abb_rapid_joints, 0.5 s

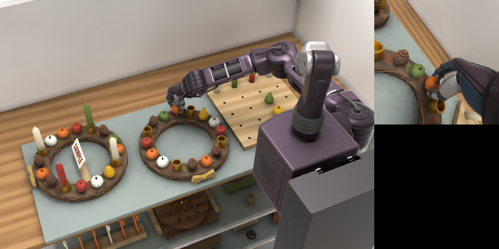R joints 89 4 -111 75 -125 53 -105, 584 95 942, 2 -2 -100, 97 26 1, 29, tips 12 17 104, 20 59 105, 5 59 105, -9 36 47, -18 35 42. Torso joints 718. Base. Camera -514 516 2074, 64 -27 -72, -40 -92 -1
MoveAbsJ [88.5,4.4,-111.2,75.1,-125.4,53.4,-105.5], vmax, fine, tool0;
g_MoveTo 29.1;
Set_thumb [12.3,17.2,104.5];
Set_index [20.2,59.2,105.2];
Set_middle [4.9,58.8,105.4];
Set_ring [-8.5,36.0,46.6];
Set_little [-18.1,34.7,42.4];
Set_torso [717.9];
Set_base [0.0,0.0,0.0];

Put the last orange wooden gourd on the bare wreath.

MoveAbsJ [87.6,4.0,-111.5,74.1,-126.1,52.8,-105.3], vmax, fine, tool0;
g_MoveTo 14.3;
Set_thumb [13.5,34.4,100.5];
Set_index [19.1,50.4,103.2];
Set_middle [4.7,49.9,102.4];
Set_ring [-9.0,35.5,47.0];
Set_little [-17.5,34.0,43.1];
Set_base [0.0,0.1,0.0];
